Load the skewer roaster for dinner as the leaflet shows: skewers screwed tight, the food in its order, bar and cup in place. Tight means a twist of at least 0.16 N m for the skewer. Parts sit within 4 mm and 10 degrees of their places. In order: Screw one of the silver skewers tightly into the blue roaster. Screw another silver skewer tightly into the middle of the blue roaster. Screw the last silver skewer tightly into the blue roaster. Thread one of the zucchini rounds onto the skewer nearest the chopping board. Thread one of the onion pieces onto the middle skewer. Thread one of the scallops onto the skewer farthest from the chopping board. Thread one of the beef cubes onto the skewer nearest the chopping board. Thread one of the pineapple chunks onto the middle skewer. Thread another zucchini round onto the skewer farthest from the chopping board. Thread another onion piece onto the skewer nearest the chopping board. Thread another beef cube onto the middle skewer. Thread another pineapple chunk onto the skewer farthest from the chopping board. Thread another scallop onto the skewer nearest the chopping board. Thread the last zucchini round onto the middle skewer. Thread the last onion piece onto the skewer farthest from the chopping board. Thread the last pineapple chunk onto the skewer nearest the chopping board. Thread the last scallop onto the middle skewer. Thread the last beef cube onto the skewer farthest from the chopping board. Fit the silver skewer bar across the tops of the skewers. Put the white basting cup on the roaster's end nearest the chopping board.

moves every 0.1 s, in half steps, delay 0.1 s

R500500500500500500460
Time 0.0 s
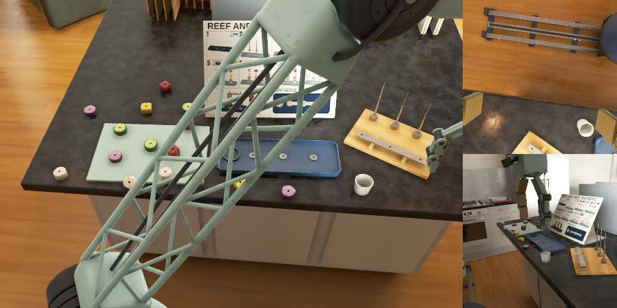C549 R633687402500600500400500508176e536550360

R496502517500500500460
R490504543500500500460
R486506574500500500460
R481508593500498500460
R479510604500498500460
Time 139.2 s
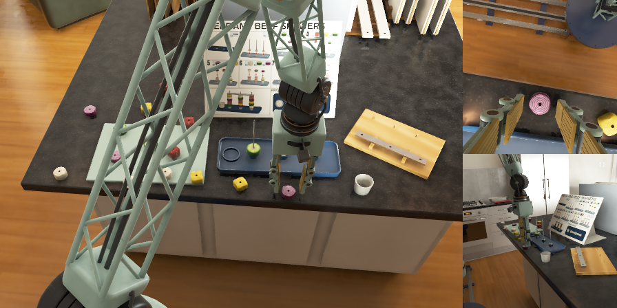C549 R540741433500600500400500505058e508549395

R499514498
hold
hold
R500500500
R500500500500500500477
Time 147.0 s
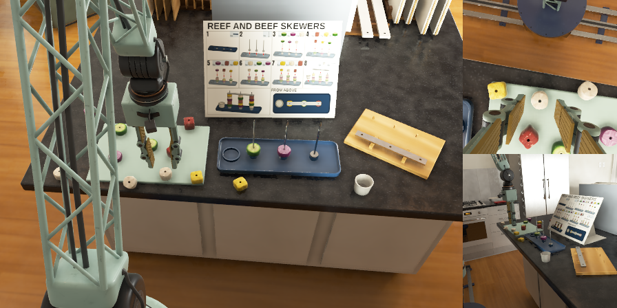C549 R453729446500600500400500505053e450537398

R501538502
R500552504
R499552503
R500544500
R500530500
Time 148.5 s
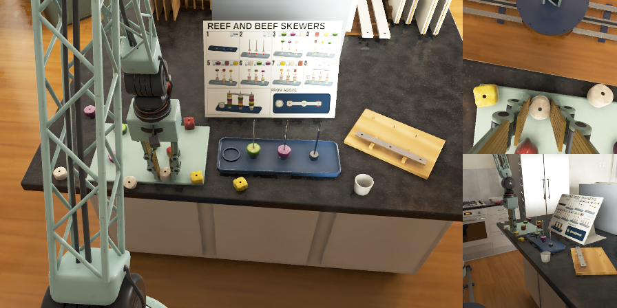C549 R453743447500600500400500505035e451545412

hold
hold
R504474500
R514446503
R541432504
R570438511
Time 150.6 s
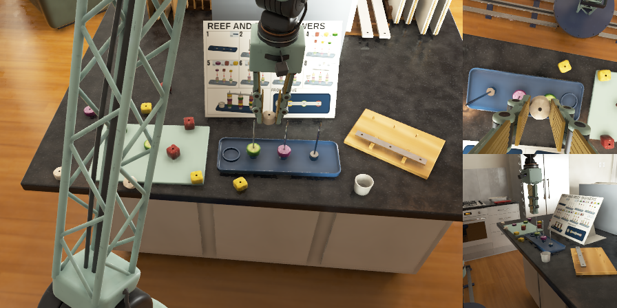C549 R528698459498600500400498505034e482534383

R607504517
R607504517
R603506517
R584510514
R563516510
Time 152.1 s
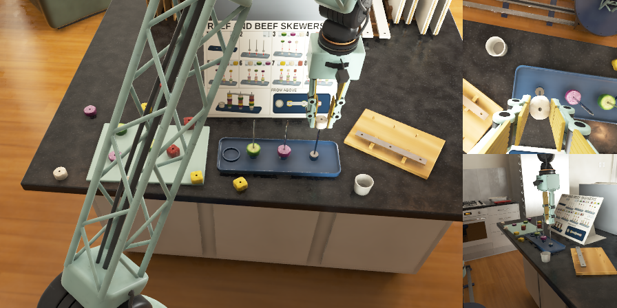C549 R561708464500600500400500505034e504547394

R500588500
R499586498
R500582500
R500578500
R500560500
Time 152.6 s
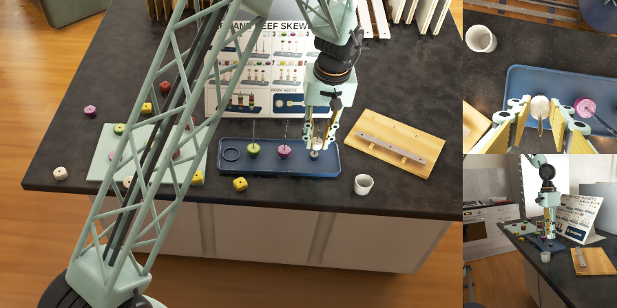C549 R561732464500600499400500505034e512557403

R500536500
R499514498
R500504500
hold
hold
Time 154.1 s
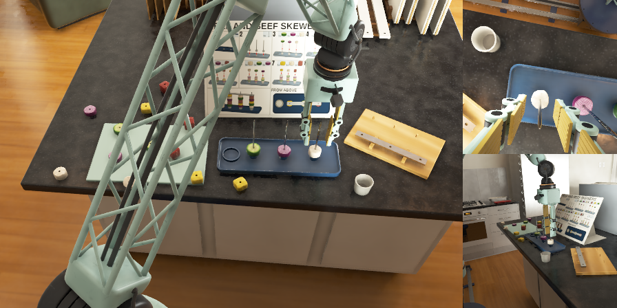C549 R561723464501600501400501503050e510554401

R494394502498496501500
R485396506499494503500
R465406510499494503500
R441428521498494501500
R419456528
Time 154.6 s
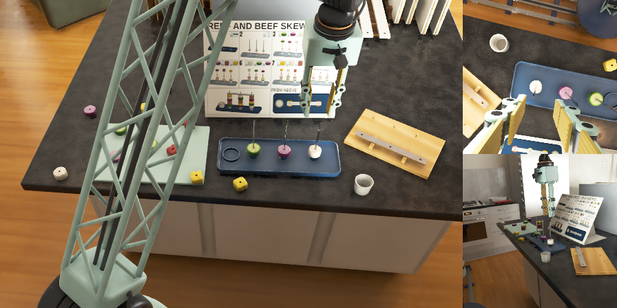C549 R556696465501600501400501498050e499542390

R405482532496496502500
R399504534497494503500
R398518535499494503500
R399528534501494502500
R403534533502494504500
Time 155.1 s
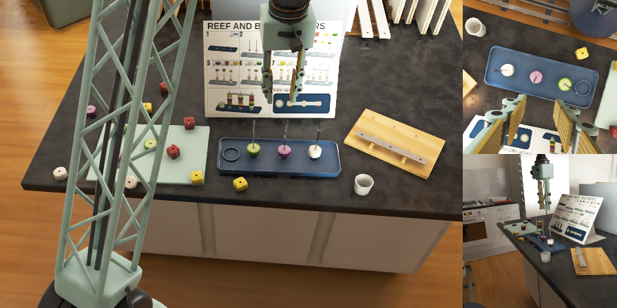C549 R531694474502600500400502494050e485539391

R405540532500494504500
R407544531
R407548531502496504500
R406548529502494504500
R409546530502494504500
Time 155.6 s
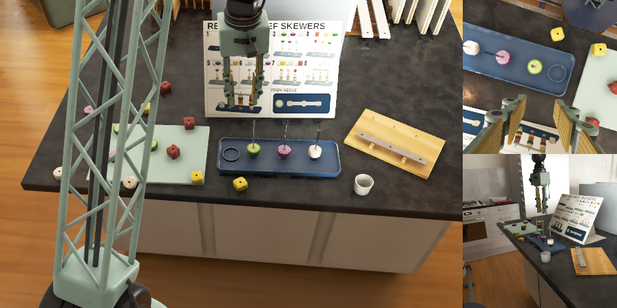C549 R506705483502600499401501489050e476541400

R409548530502494504500
R407548531
R407548531502496504500
R409550530502494504500
R410552529503494503500
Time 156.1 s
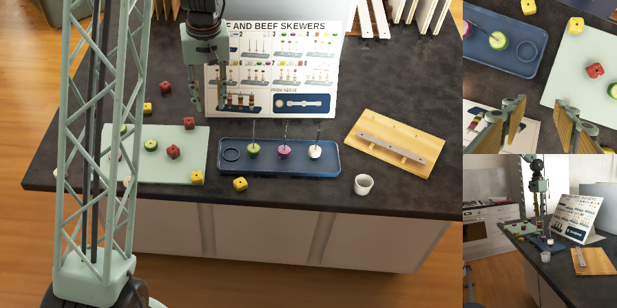C549 R482718491501600499401501485050e465546412

R422552527503496503500
R445548519
R470534511502498504500
R489518505
hold
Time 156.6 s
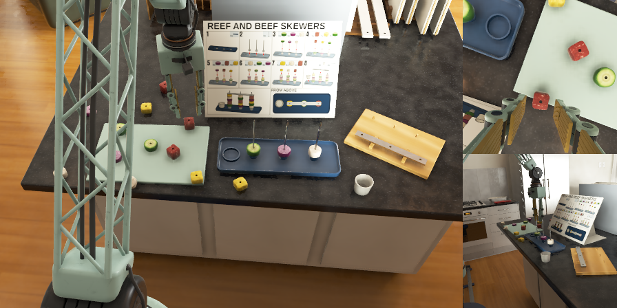C549 R467729496501600499402501482050e457553422

hold
R500500500
R498510501
R498526501500502500500
R500544500
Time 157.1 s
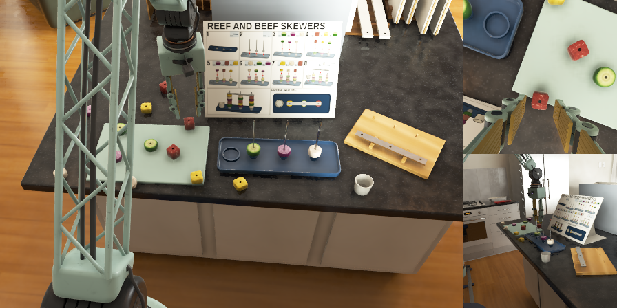C549 R467730496500600500402500482050e458553422

R500552500500504500500
R500548500
R500538500
R500522500
hold
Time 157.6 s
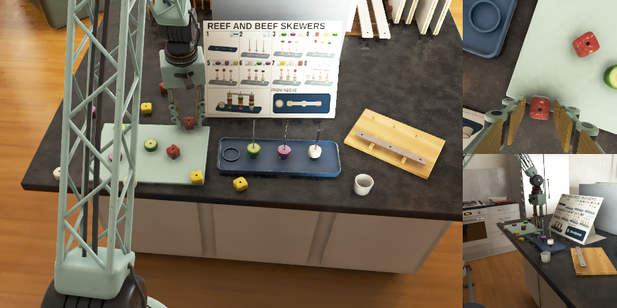C549 R467742496500600499401500484050e458560430

R500502500
hold
hold
R500500500500500500477
hold
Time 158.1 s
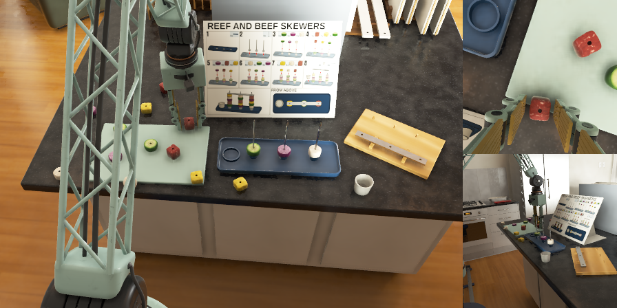C549 R467743496500600500401500484050e458560430

hold
hold
hold
hold
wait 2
R502474499
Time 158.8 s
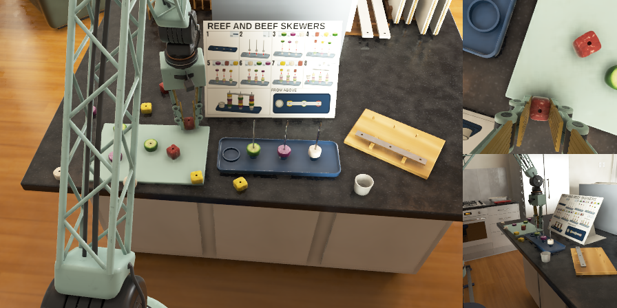C549 R467742496500600500401500484030e458560430

R508448494
R531428480500504500500
R552428469501508502500
R564426462499508503500
R564426462498508501500
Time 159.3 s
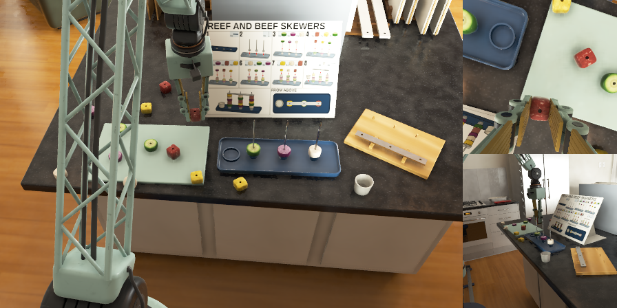C549 R474728491499600501401500488030e461552420

R564428462497510497500
R564428462497510497500
R566428461497508497500
R568430460496508500500
R569436458496508500500
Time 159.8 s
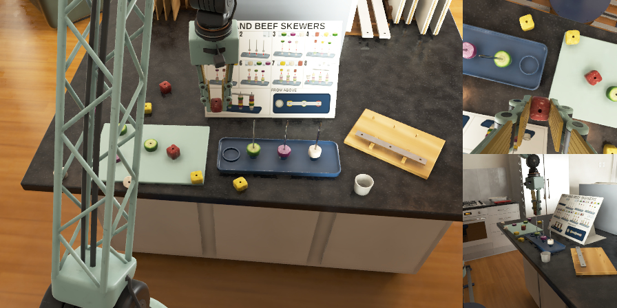C549 R491708481499600502400499495030e468540402

R574442455497510499500
R580460453497510497500
R583478449497508497500
R570500459497506497500
R550510470497504497500
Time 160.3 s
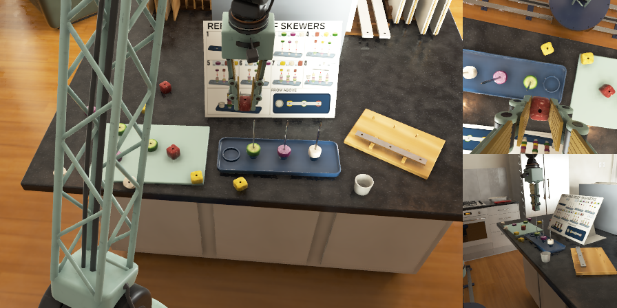C549 R511697469499600501400498503030e475534388

R525512487
R509506496
hold
hold
R498514501
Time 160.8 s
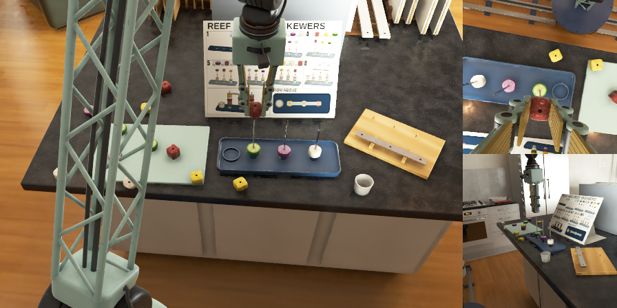C549 R516699466500600500400500504030e478535387

R498528501
R501536502
R500536500
R500548500
R500564500
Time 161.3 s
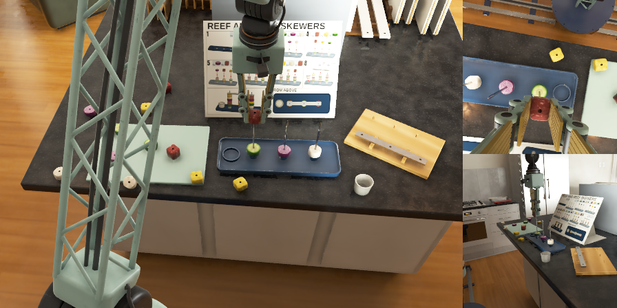C549 R516706466500600500400500504030e480537391

R500578500
R500582500
R500580500
R500574500
R500554500
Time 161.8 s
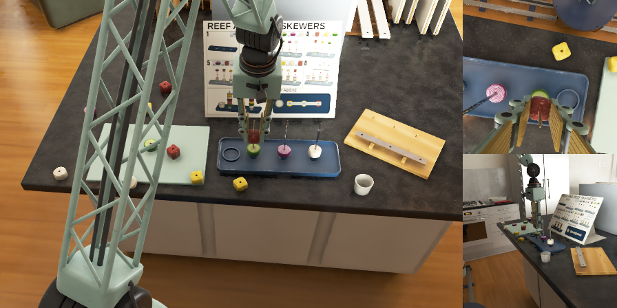C549 R516725466499600499400500504030e486546404

R500534500
R499514498
R500506500
hold
hold
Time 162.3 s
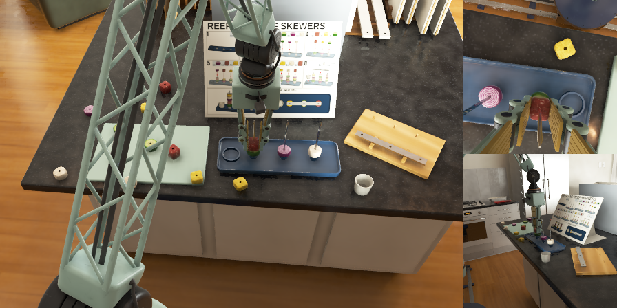C549 R516734466500600500400500504030e488550409

R500502500500500500521
hold
hold
hold
hold
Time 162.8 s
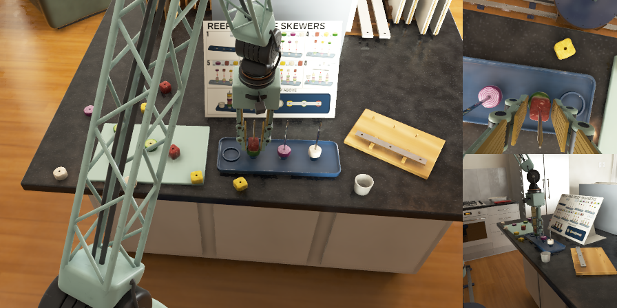C549 R516734466500600500400500504049e488550409

hold
R500486500
R500462500
R494448481500492500500
R484452448500476500500
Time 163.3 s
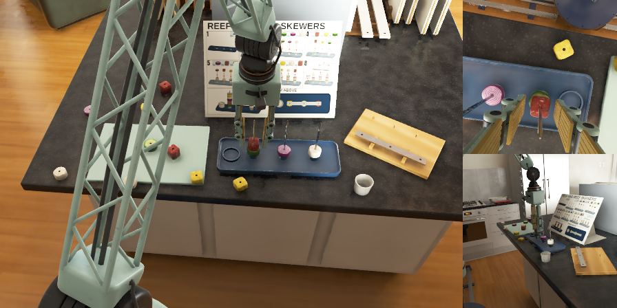C549 R516729466500600500400500504052e487548406

R475466421500460500500
R472476410500452500500
R471496410498450501500
R473520416496450502500
R481540434496458502500
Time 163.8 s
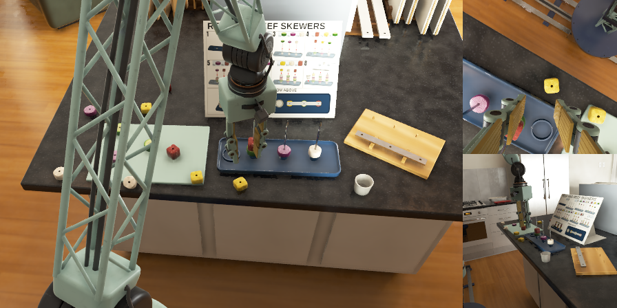C549 R509723445501600502406501466052e481537391

R491548465496476502500
R496538486496490502500
R497520497
R499504498
hold
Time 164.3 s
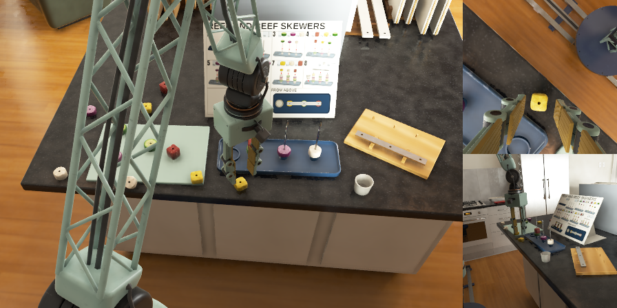C549 R507732438500600500413500451052e484540394

hold
hold
R500518500
R500538500500498500500
R501552502
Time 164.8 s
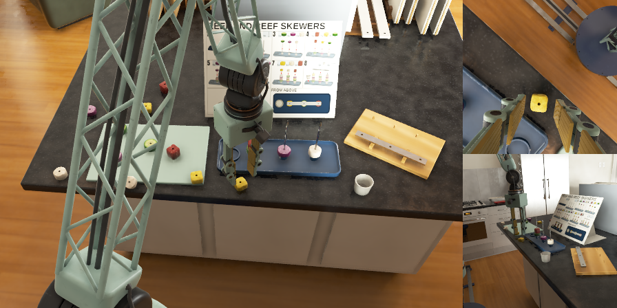C549 R507734438500600500413500451052e485540395

R500552500499496498500
R502544499
R500530500502500499500
R499514498
R500504500
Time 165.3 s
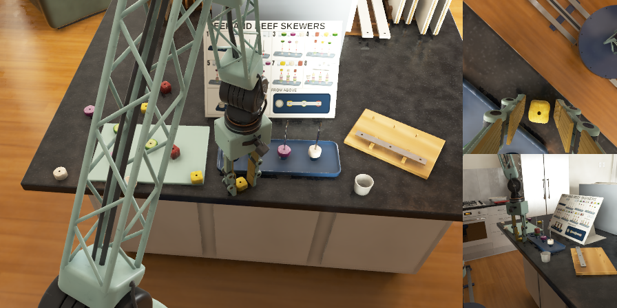C549 R507745438500600500414500449052e490548405

hold
hold
R500500500500500500477
hold
hold
hold
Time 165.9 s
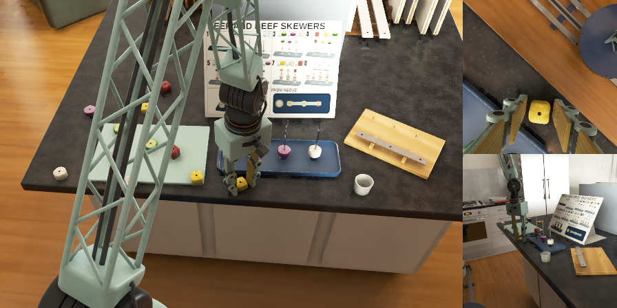C549 R507745438500600500414500449040e490548406

hold
hold
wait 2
R500474500
R506448504500502500500
R520426516500512500500
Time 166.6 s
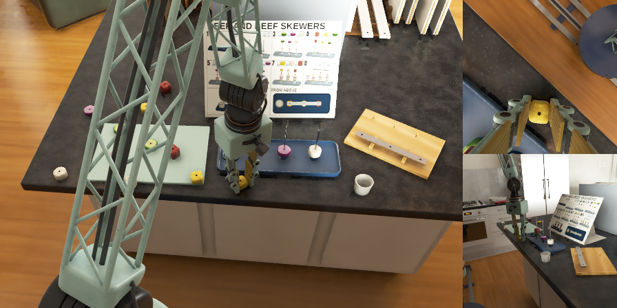C549 R508742438500600500414500449033e489547404

R537422530500524500500
R544416536498530501500
R547416539498530501500
R547418539500530500500
R547420539500528500500
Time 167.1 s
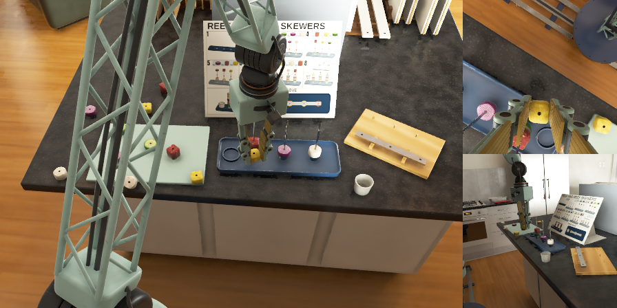C549 R517720446500600500405500470033e485538390

R548418541499528498500
R553424543499530498500
R560438548499530498500
R563454551500528500500
R557484547500522500500
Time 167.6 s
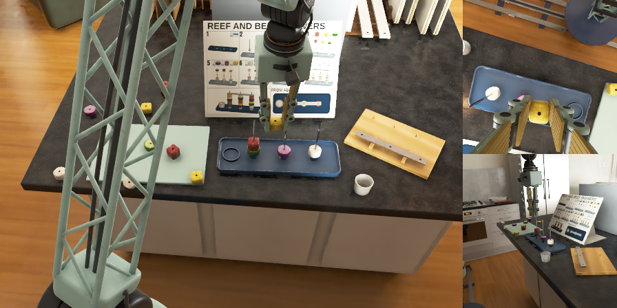C549 R531701457500600500400500496033e485535384

R544508536501514497500
R523514518503506497500
hold
hold
hold
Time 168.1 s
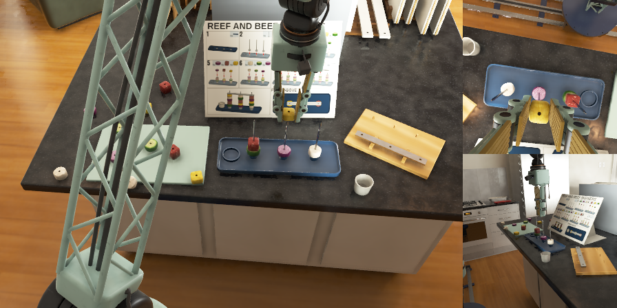C549 R538701463500600500400500504033e490539388

R501516502
R502532504
R503550503
R503558501
R500574500
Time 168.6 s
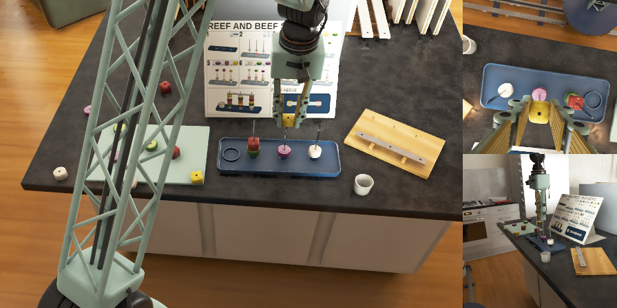C549 R539708463500600500400500504033e492541392

R500588500
R500594500
R500586500
R500566500
R500542500
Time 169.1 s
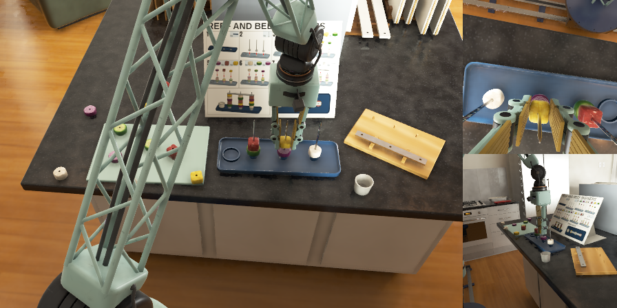C549 R539731463500600500400500504033e500551403

R500516500
R500506500
hold
hold
R500502500500500500526
hold
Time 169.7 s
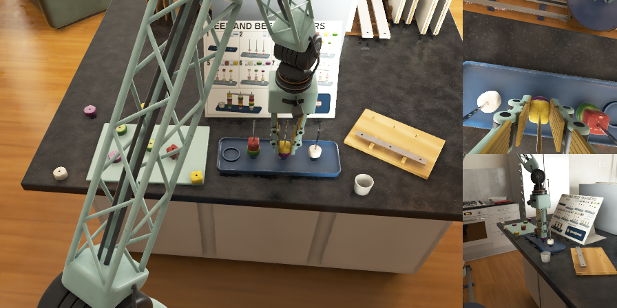C549 R539734463500600500400500504033e501553406

hold
hold
hold
hold
R500484500
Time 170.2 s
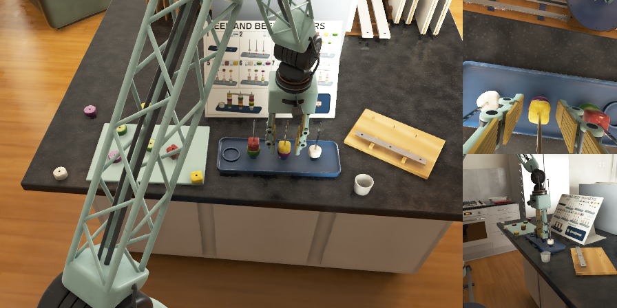C549 R539735463500600500400500504059e501553406

R500456500
R499424498
R500402500
R498390501
R496388502
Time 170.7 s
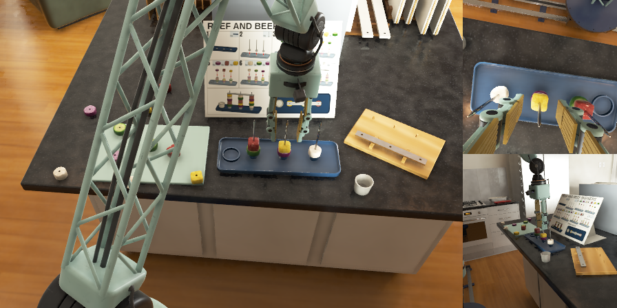C549 R539721463501600501400501504059e496546398

R483392501
R461402506
R431426507
R407456511
R394488512
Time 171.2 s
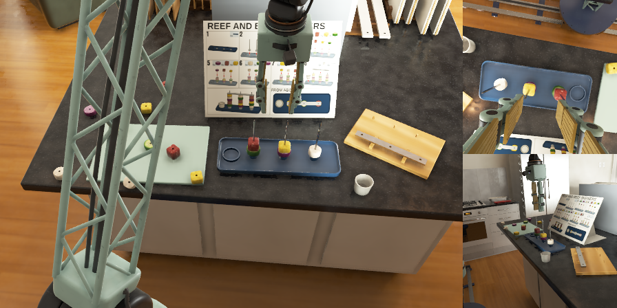C549 R528693464501600501400501505059e483535384

R388508513
R388520513
R390530512
R394538511
R394544512500500504500
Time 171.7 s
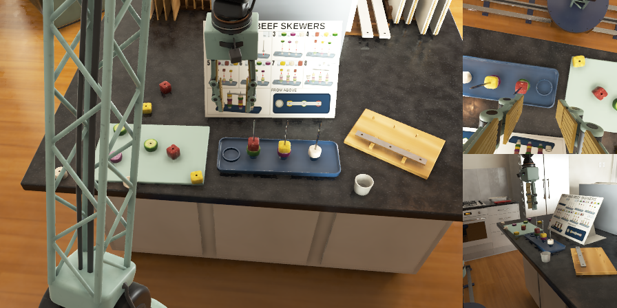C549 R499697467502600500400502505059e469532385

R396548512
R396550512
R398550511
R398550511
R398550511
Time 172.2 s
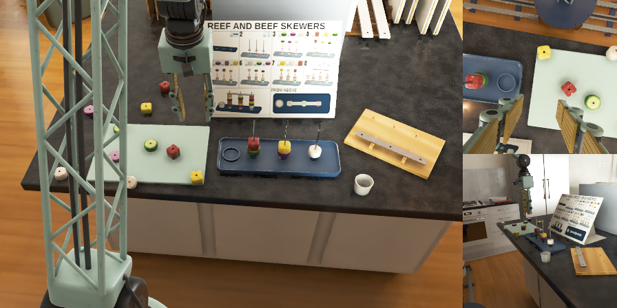C549 R472709471502600500400502505059e459535394

R396550512
R398550511
R401554512
R413556511
R435552506
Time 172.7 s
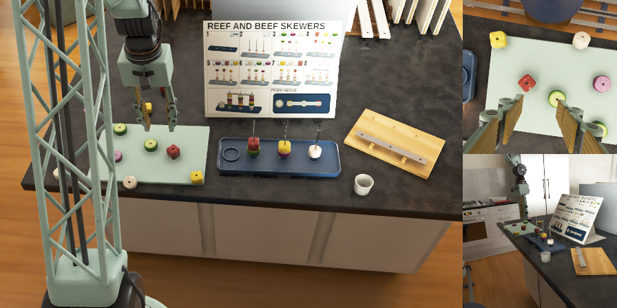C549 R448721474502600500400502505059e446541406

R462538503
R485518500
hold
hold
hold
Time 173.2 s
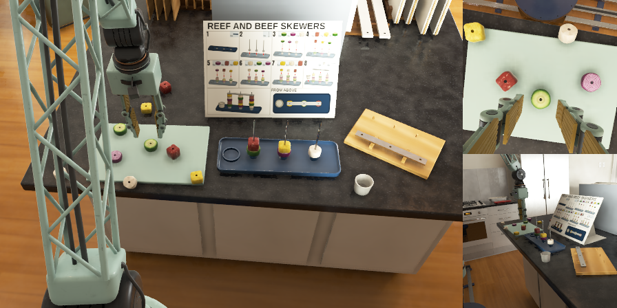C549 R439729475501600500400501505059e441545412

R498520501
R497538499
R498552501
R499552498
R500544500
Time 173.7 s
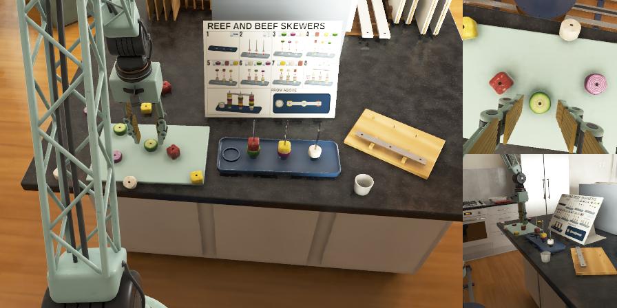C549 R439737474500600500400500505059e441549417

R500532500
R500514500
hold
hold
hold
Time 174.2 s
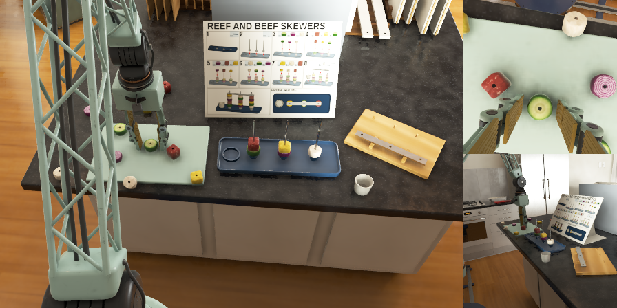C549 R439743475500600500400500505059e441553422

R500500500500500500478
hold
hold
hold
hold
hold
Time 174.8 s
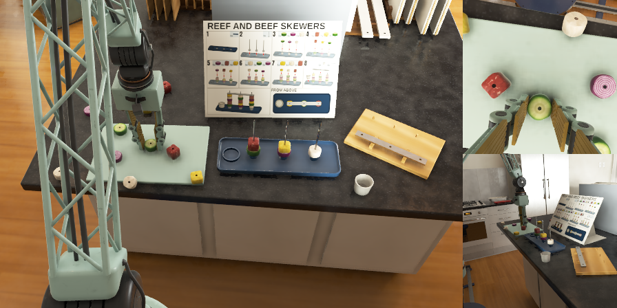C549 R439743475500600500400500505041e441553422

hold
hold
R504474498
R514446498
R543432495
R574440495
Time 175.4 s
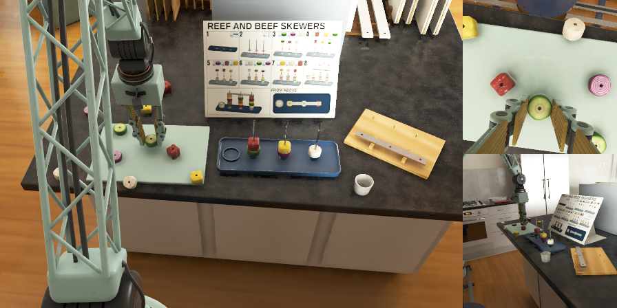C549 R440738474500600500400500505040e442549418

R591444494
R595444492
R593444493
R591444494
R592442491
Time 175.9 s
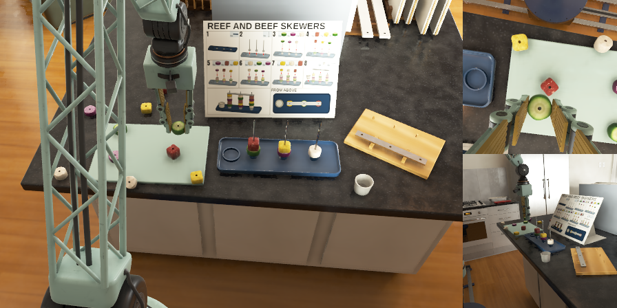C549 R464720472498600501400498505040e455541405

R592444491
R593444493
R593446493
R595452492
R599458493
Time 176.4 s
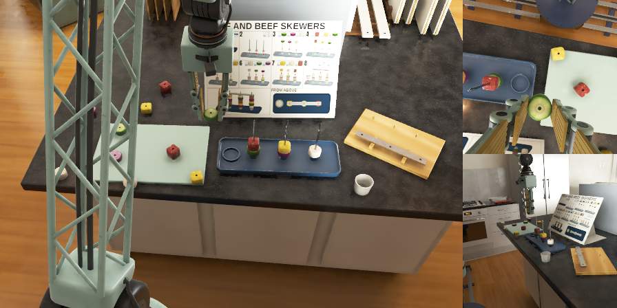C549 R486707470498600501400498505040e466535393

R602466494
R605476492
R608488493
R608496493
R608502493
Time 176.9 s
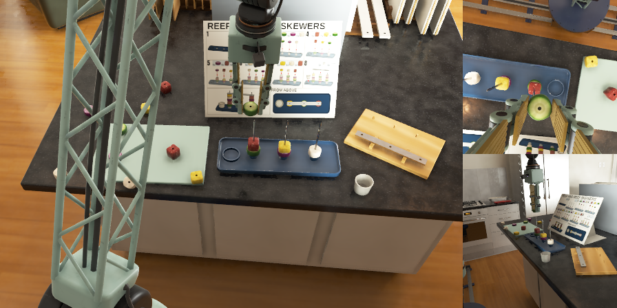C549 R516698468498600500400498504040e477535388

R607504491
R609504491
R610504492
R610506492
R605508492
